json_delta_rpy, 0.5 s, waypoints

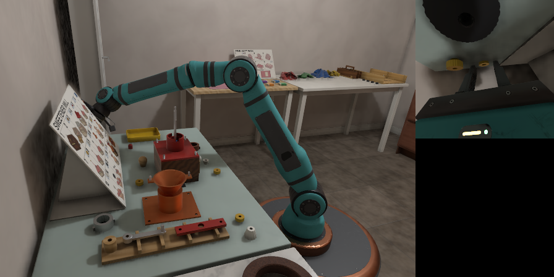R 880 -514 17, 70 12 -71, -18 98 0, 38. Base. Camera 957 650 506, -47 -79 -39, -87 50 4

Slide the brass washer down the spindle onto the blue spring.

{"arm": {"position": {"x": 0.0, "y": -0.1, "z": -1.1}, "grip": 0.10}}
